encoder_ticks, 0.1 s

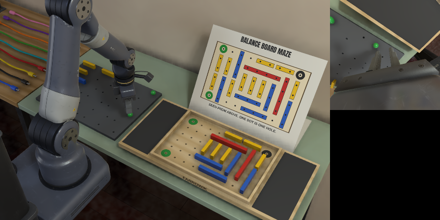R joints -2 29 112 -1 40 44, 396 10 90, -1 -1 -100, -66 -75 2, 26. Torso joints 525. Base. Camera -458 -754 1130, 60 42 -68, 56 -83 -2
2025,2379,3322,2037,2499,2551,26,525,0,0,2048

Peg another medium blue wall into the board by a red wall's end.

1927,2381,3316,2048,2503,2719,26,525,0,0,2048
